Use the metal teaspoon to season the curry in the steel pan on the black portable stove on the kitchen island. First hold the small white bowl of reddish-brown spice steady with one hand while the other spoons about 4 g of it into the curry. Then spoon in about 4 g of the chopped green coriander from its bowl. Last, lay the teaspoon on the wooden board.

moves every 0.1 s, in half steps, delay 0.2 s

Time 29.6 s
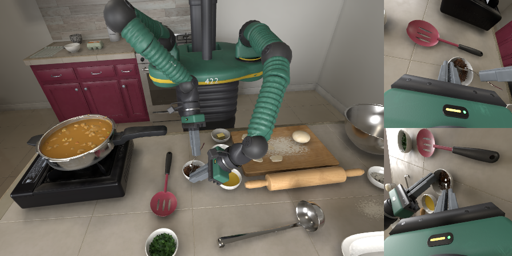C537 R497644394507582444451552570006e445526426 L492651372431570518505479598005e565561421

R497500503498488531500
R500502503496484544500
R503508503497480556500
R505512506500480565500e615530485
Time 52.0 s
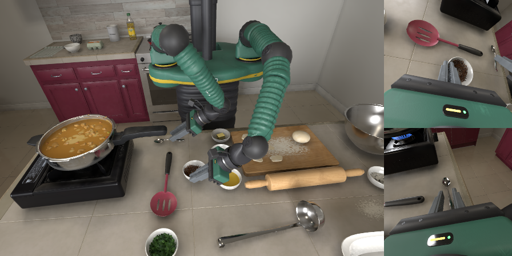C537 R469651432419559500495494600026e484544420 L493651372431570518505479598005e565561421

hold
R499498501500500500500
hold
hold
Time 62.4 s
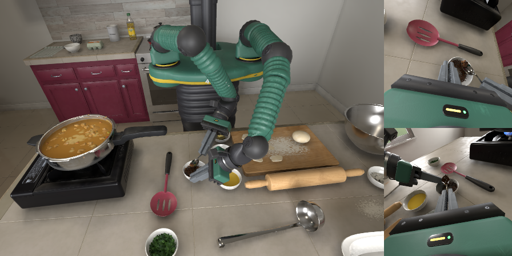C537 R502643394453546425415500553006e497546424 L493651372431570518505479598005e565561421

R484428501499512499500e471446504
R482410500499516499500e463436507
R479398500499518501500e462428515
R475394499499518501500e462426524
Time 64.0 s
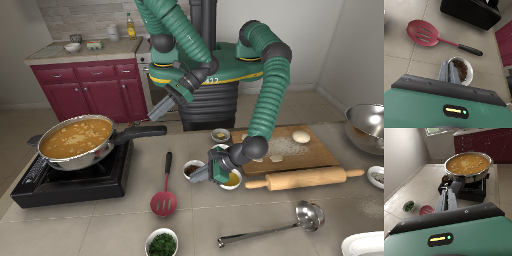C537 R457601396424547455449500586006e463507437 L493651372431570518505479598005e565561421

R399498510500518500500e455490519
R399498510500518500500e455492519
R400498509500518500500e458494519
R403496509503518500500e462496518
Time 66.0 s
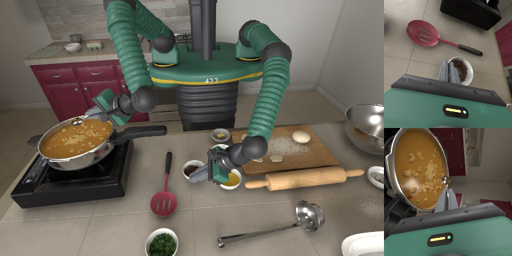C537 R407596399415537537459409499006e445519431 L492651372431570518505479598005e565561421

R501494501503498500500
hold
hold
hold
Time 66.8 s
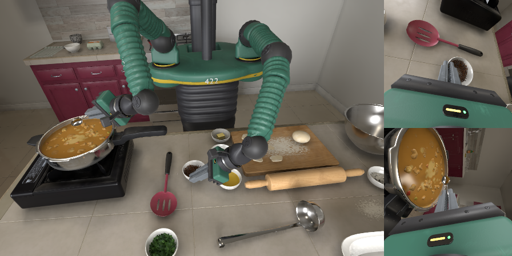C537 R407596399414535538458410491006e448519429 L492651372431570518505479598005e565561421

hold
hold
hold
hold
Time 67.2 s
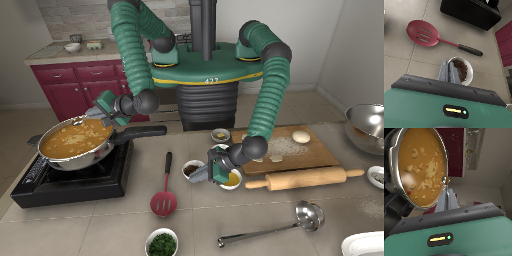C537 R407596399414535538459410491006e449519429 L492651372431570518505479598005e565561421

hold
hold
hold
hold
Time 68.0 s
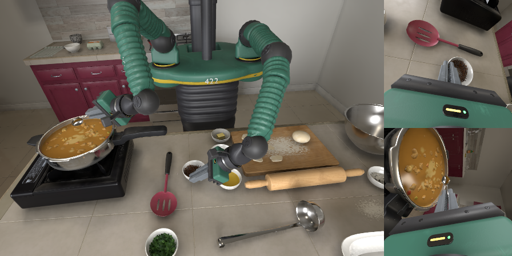C537 R408596399415536538458410491006e449519429 L492651372431570518505479598005e565561421

R607486503467500478500
R620486502463500474500
R623488502463500474500
R623490502463500474500e522460537
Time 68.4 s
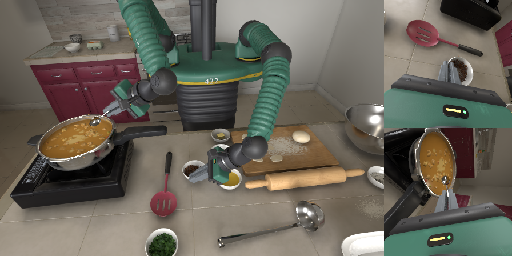C537 R426594399420553528447416508006e453511435 L492651372431570518505479598005e565561421

R623492502463500474500e519464536
R623494502462500473500
R623496502462500473500
R623500502462500473500
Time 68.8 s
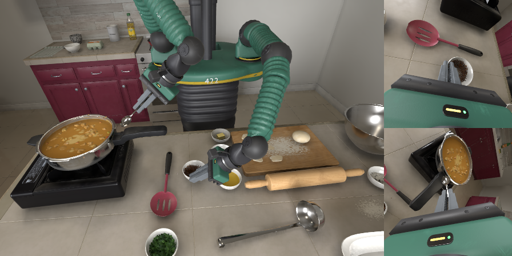C537 R449593398430570512434430527006e459501444 L492651372431570518505479598005e565561421

R620508502462500473500
R610530500463498474500
R600556501462498475500
R593580502460498474500
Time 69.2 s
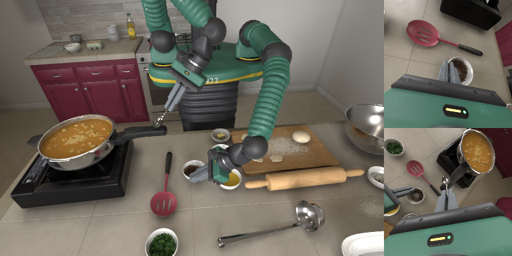C537 R479594398447584486421458545006e465495452 L492651372431570518505479598005e565561421

R586592503463498471500e536526468
R576596504472500472500e533536456
R562592500484500471500
R536584495509500471500
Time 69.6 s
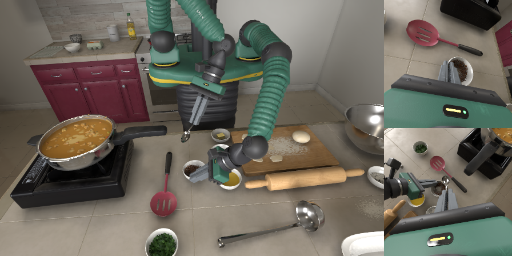C537 R498612398463585462416487553006e473497449 L493651372431570518505479598005e565561421

R510570491527500470500
R495550488530500476500
R491532490522500483500
R493516495512500489500
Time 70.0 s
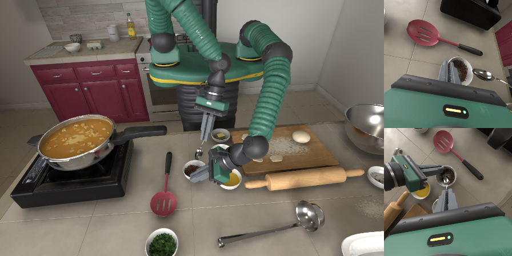C537 R505629397481594470415499553006e472505439 L493651372431570518505479598005e565561421

hold
hold
hold
hold
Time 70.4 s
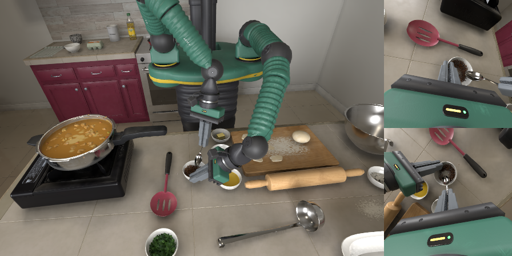C537 R504633395487597478415501553006e466509436 L492651372431570518505479598005e565561421

hold
R499498501
R499500501
hold
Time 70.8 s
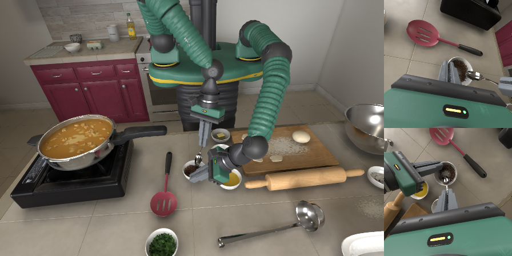C537 R504633395487597478415500553006e466509436 L493651372431570518505479598005e565561421

R500498503
hold
hold
hold
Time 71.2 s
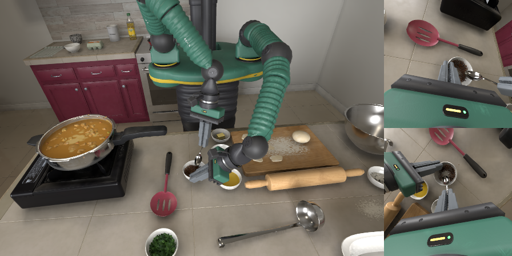C537 R504633395487597478415500553006e466509435 L493651372431570518505479598005e565561421

hold
hold
hold
hold
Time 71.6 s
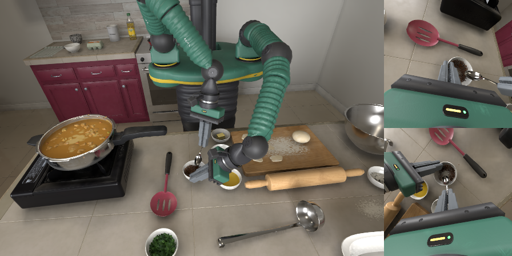C537 R504633395487597478415500553006e466509435 L493651372431570518505479598005e565561421

hold
Re488512489
Re477520483
Re474520483
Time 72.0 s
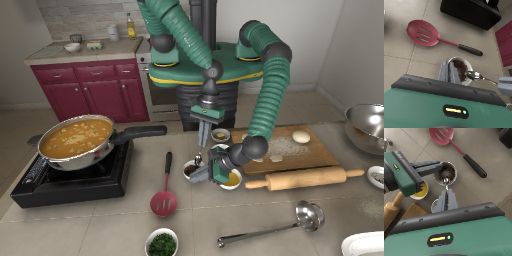C537 R504633395486597478415500553006e466509435 L493651372431570518505479598005e565561421

R504500496500504494500
R512500486499510490500
R516502482499512487500
R516504482498512486500
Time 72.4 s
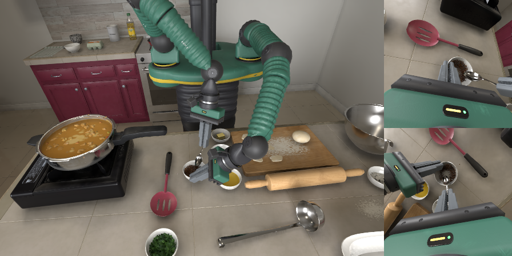C537 R505633394488597478416502555006e461512433 L493651372431570518505479598005e565561421

R510518491499508490500
R503532500
R500530503499500499500
R500522500
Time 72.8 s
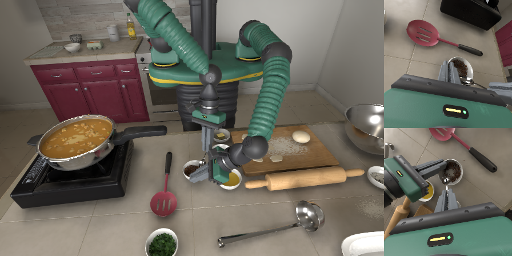C537 R507637391494598479421509561006e460514431 L493651372431570518505479598005e565561421

R494518497486512494500
R492516494474524486500
R486510496470528481500
R483504499473526482500
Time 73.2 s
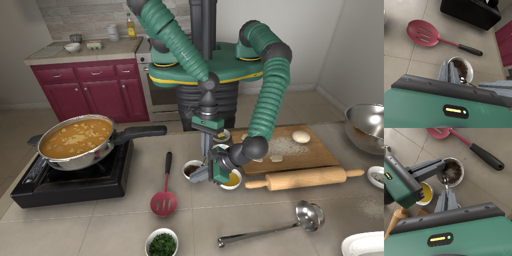C537 R506642390496596472425516565006e463517429 L493651372431570518505479598005e565561421

R480502502475522485500
R481502503479518486500
R483502508482514489500
R484502512486508494500
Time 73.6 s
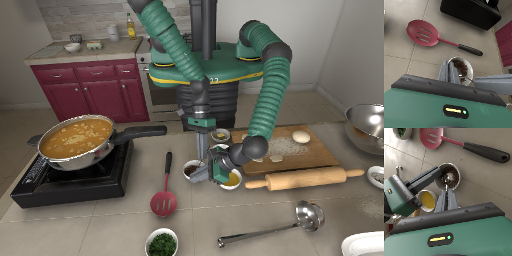C537 R503644390501589454441537571006e463516430 L493651372431570518505479598005e565561421

R486498515490504498500
R485496516
R485496513499500501500
R485496511497500503500
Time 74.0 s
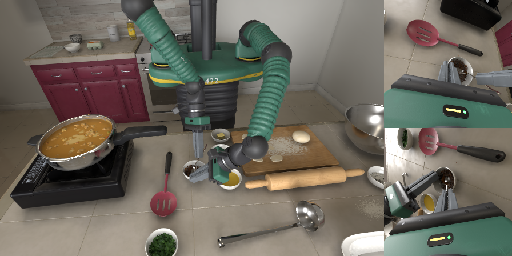C537 R499645392502585447446546571006e459519428 L493651372431570518505479598005e565561421

R487496506497500503500
R490494504496500504500
R491494502497498511500
R496496504498494518500
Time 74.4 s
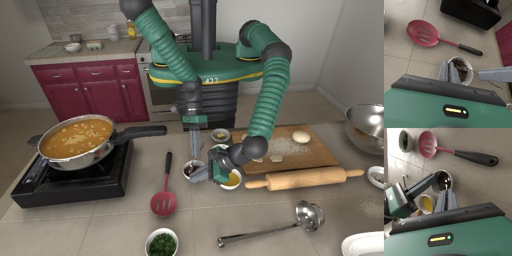C537 R496644394501583445445547570006e458519428 L492651372431570518505479598005e565561421

R498498504497486530500
R501502504496482544500
R504508504497480556500e595528492
R507510505498480564500e607548493
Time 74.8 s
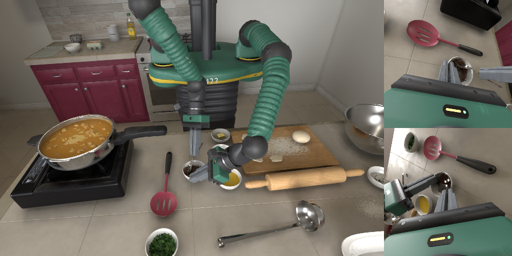C537 R495644394491581443433538564006e464519428 L492651372431570518505479598005e565561421

R508512506498484566500e612562496
R508510509495488563500
R510500508488494546500
R512490505480498526500
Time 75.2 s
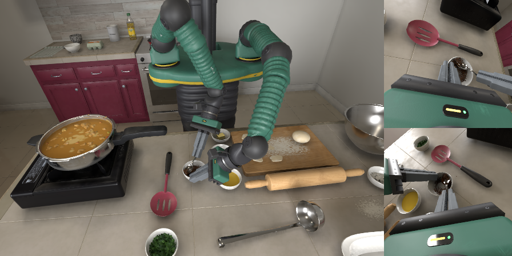C537 R497647395463570439415502553006e486527426 L492651372431570518505479598005e565561421

R513486502481500512500
R514486501487500506500
R514486498485500508500e517528501
R516486497481498512500e514542495
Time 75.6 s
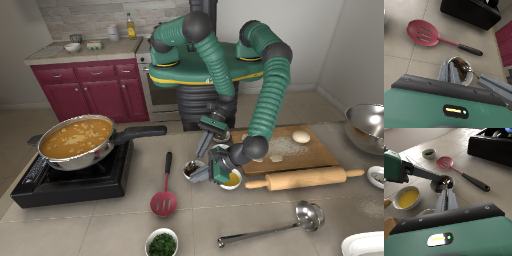C537 R499646395452554431415493553006e501537429 L493651372431570518505479598005e565561421

R510486499484498509500e514536498
R503488500491500505500
R499492501
hold
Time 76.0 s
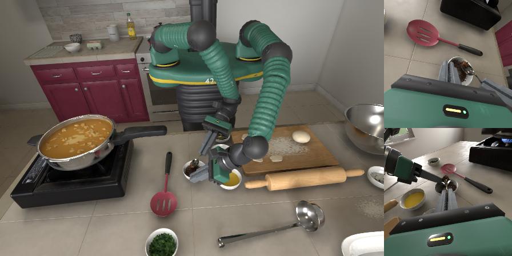C537 R502643394450543425415493553006e505544429 L493651372431570518505479598005e565561421

hold
hold
hold
R493486501499502499500
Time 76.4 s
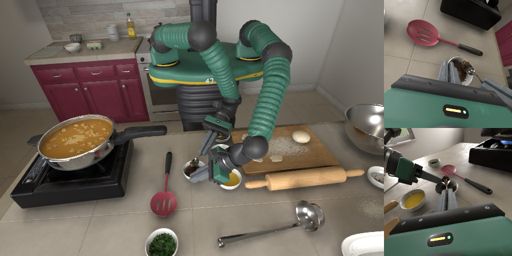C537 R502643394449542425416492553006e506544429 L493651372431570518505479598005e565561421

R487472504499504499500
R480454505500510500500
R471436504499514501500
R463420504499518501500e463438504
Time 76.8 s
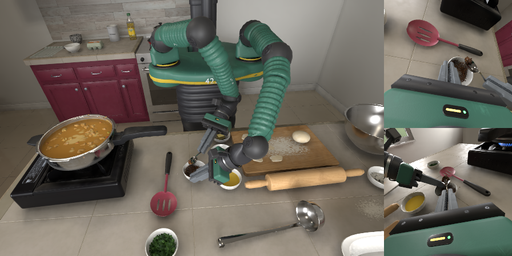C537 R500639395448543426417493555006e504542429 L493651372431570518505479598005e565561421

R459408505500520500500e454430509
R456404505500520500500e450424516
R455404503499522501500
R450412505499522501500
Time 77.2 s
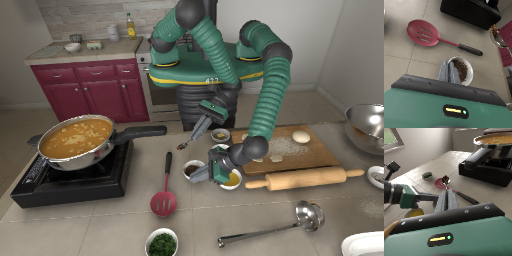C537 R493622395439543433424493565006e497528431 L493651372431570518505479598005e565561421

R446422506499522501500
R436440507499520501500
R423458507500520500500
R412478510500522500500e453478508
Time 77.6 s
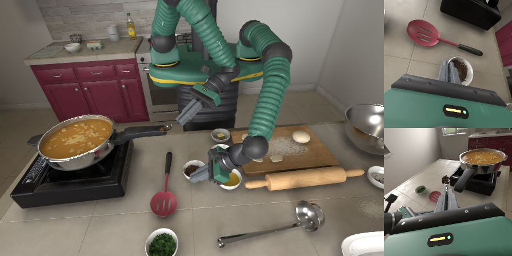C537 R482604396429542443435494576006e487512437 L493651372431570518505479598005e565561421

R406490512500522500500e455488501
R402496513499520501500e457490501
R400498512499520501500
R400500512500520500500
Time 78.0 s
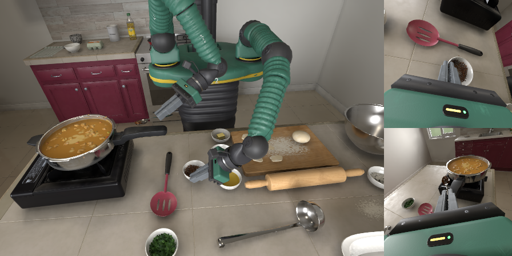C537 R463600398421542455448494585006e477506440 L493651372431570518505479598005e565561421

R400498512500520500500
R400498512500520500500
R402498513500520500500
R406498512504518499500e455498503
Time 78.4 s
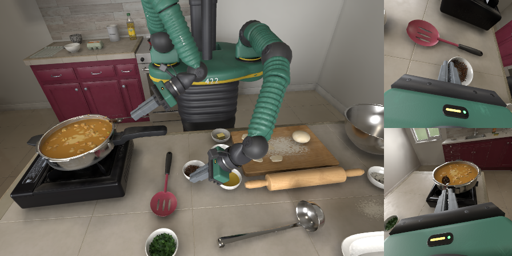C537 R443601399416542466460494591006e468503441 L493651372431570518505479598005e565561421

R415496510511516501500
R432494508524514500500
R451494509538510498500
R474492507555504496500
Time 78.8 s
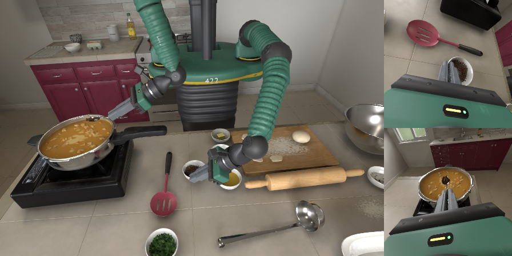C537 R423601401412544480473490596006e459502443 L493651372431570518505479598005e565561421

R490490504567500494500
R497488500573496494500e482528474
R500488500577494495500
R500488500577490495500
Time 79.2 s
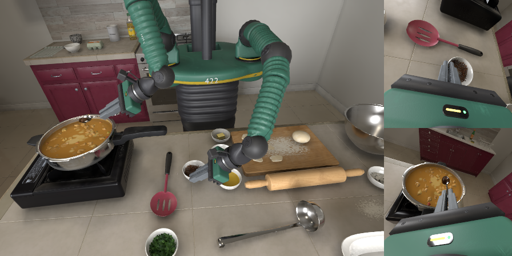C537 R415600402414550505475449582006e454503443 L492651372431570518505479598005e565561421

R500488500575486494500
R500488503575482494500
R499486501573478494500
R499486501565480495500e496534474
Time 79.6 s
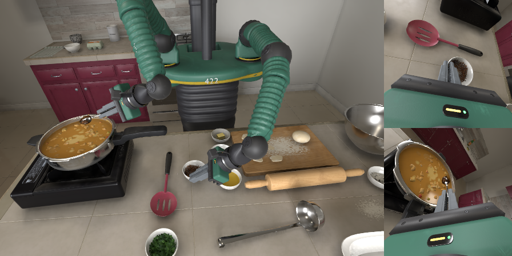C537 R415598402414545526467414539006e452510436 L492651372431570518505479598005e565561421

R499490499555484496500
R499492499540488496500e511520485
R500494500524492497500e520506493
R501494501511496498500
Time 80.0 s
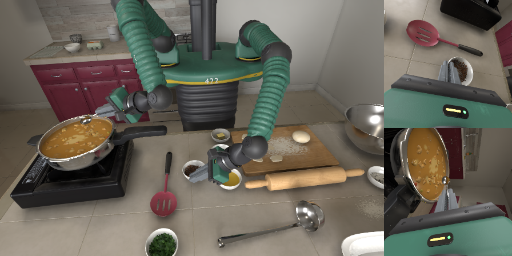C537 R414596401412535533461408493006e451517430 L492651372431570518505479598005e565561421

R503494503503498500500
hold
hold
hold
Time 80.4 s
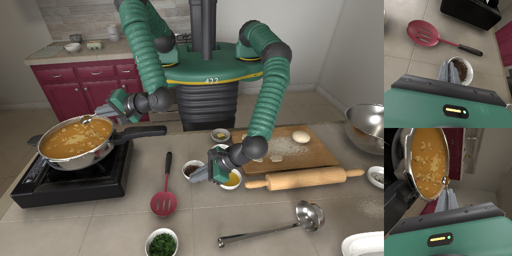C537 R415596401412533533460410484006e454517430 L492651372431570518505479598005e565561421

hold
hold
R503496503
hold
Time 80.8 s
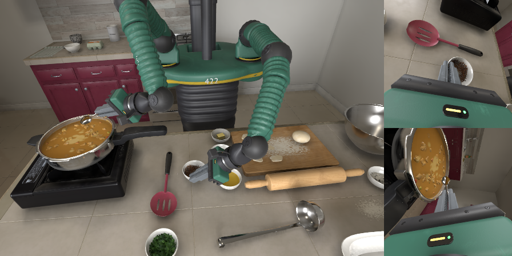C537 R414596401412533533460410484006e454517430 L492651372431570518505479598005e565561421

hold
hold
hold
hold
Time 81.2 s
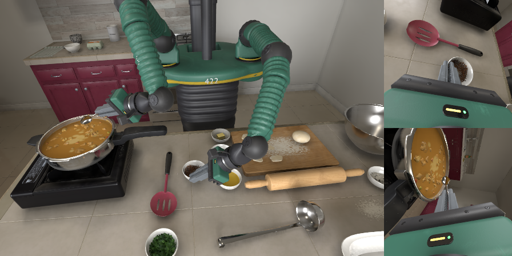C537 R415595401412533533460409484006e454517430 L492651372431570518505479598005e565561421

hold
hold
hold
hold
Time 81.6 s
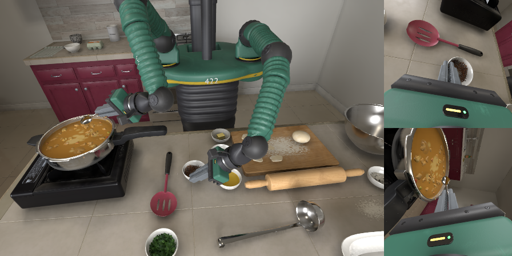C537 R415595401412533533460409484006e454517430 L492651372431570518505479598005e565561421

hold
hold
R520494501496500496500
R544490498491502490500
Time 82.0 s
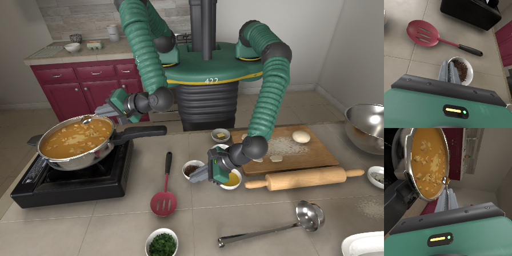C537 R415595401412533533460409484006e454517430 L492651372431570518505479598005e565561421

R574486495482504484500
R597484494477506478500
R609484493474506475500
R612486493473506473500
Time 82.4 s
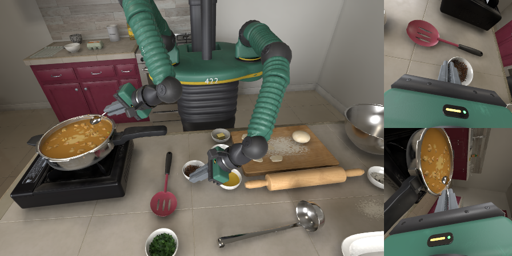C537 R426594400416544531452413494006e456514432 L492651372431570518505479598005e565561421

R612486493473506473500
R612486493475506472500
R612488493475506472500e513482518
R611490494473506473500e512484519
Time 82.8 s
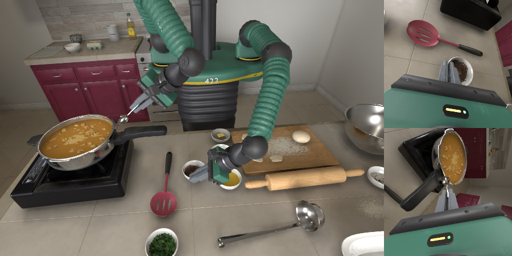C537 R450591398428565523436424512006e462507437 L492651372431570518505479598005e565561421

R608492494472506472500e515484519
R606498496472506472500
R595520498473506473500
R582548499473506473500
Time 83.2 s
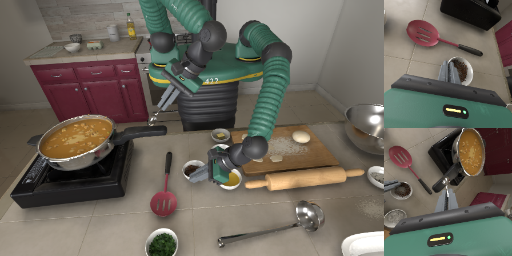C537 R474590396443582511423443529006e465502442 L492651372431570518505479598005e565561421

R571574501473504470500
R561590502473504470500
R556598503472506472500
R556600503472506472500
